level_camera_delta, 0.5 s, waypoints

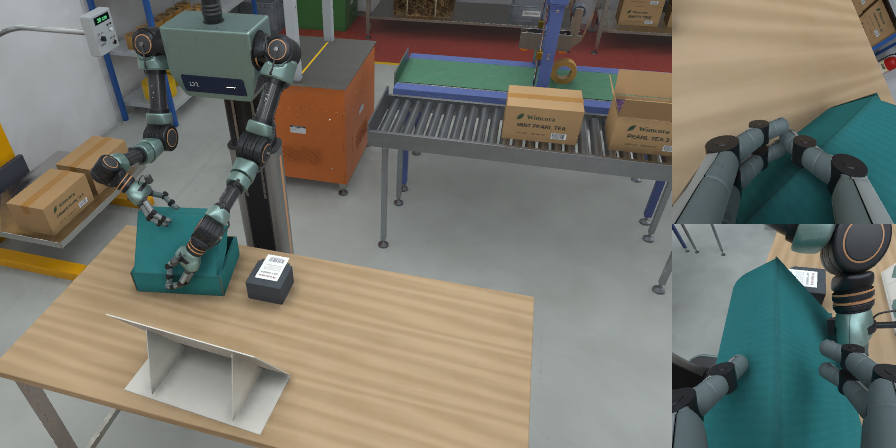R -575 1065 1429, 73 67 -12, -11 -5 -99, 66, tips 0 -43 146, 12 40 146, -12 40 146. L -573 1228 1279, -63 76 -15, -66 -42 62, 0, tips 0 4 145, 12 -4 147, -12 -4 147. Base. Camera 1297, -2 62 78, 100 4 0

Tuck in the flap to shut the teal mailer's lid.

R500514503500500500498t500502500i500500500m500500500 L501506504500500499500t500499500i500502499m500502499
